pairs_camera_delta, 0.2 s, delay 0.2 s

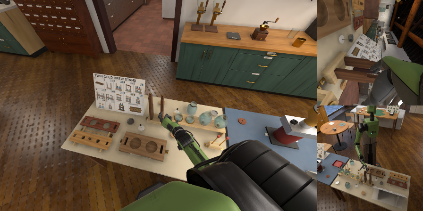R 70 82 800, 19 -40 90, -94 -33 6, 96, tips 15 -12 123, 24 105 124, 6 107 125, -10 40 66. Base. Head -25 52. Camera 856, 0 -61 -79

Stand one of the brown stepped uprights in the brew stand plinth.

position x=-21 y=-2 z=+15 rotation rx=+7.6 ry=+3.1 rz=-4.8 grip=-19 thumb thumb_x=+0 thumb_y=+13 thumb_z=+1 index index_x=+0 index_y=-15 index_z=+1 middle middle_x=+0 middle_y=-14 middle_z=+0 ring ring_x=+0 ring_y=+0 ring_z=+1 | base forward=+0 left=+0 turn_left=+0.0
